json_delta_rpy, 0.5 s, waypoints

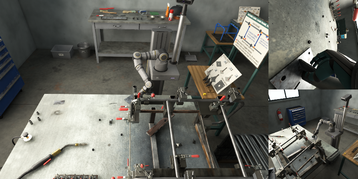R 369 -250 50, -44 -21 -87, 68 -72 -17, 28, tips 13 19 104, 18 59 105, 3 59 105. Base. Camera 1550 -329 1198, -76 3 -66, 1 100 3

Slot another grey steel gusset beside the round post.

{"arm": {"position": {"x": 28.0, "y": 88.8, "z": 61.0}, "rotation": {"roll": 1.9, "pitch": -3.3, "yaw": 3.7}, "grip": 0.34, "thumb": {"thumb_x": 0.0, "thumb_y": -0.6, "thumb_z": 0.1}, "index": {"index_x": -0.1, "index_y": 0.0, "index_z": -0.1}, "middle": {"middle_x": 0.0, "middle_y": 0.1, "middle_z": 0.0}}, "base": {"forward": 0.2, "left": 0.1, "turn_left": -0.1}}
